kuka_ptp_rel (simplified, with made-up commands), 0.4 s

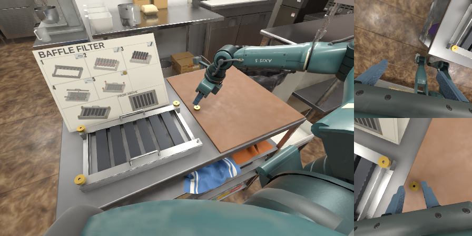R joints 98 72 -112 98 -88 55 -4, 496 -373 71, 30 17 -94, 49 -87 0, 38. L joints 102 70 -80 126 -73 105 -121, 336 278 239, 0 1 -100, 0 -100 -1, 110. Torso joints 409. Base. Head -30 46. Camera 99 -40 488, 60 -35 -72, -50 -87 0

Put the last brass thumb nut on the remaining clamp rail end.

R: PTP_REL {A1 -3.74, A2 -2.13, A3 -2.70, A4 -2.22, A5 -1.18, A6 -6.15, A7 0.17}
L: PTP_REL {A1 -0.16, A2 0.13, A3 -0.11, A4 0.16, A5 -0.20, A6 -0.20, A7 -0.03}
SET_torso({t1 1.6})
